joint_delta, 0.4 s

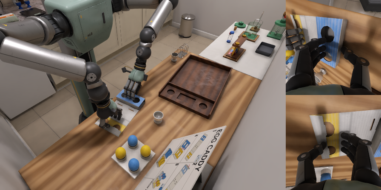R joints -51 127 34 116 -54 15 53, 461 -308 906, -1 13 -99, -6 99 14, 39, tips 0 -28 144, 23 28 147, 0 29 147, -23 28 147. L joints 99 16 -108 108 -43 1 96, 451 -118 915, 3 -48 -87, -5 87 -48, 39, tips 0 30 145, 23 -28 147, 0 -28 147, -23 -28 146. Torso joints 709. Base. Camera 845 -617 1579, -38 58 -72, 83 55 0

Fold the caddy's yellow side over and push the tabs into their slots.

R487489500495522506491487t500505501i500500500m500500500r500501500 L500492498493495503502501t500500500i500499501m500499501r500500500 T499 B500500500
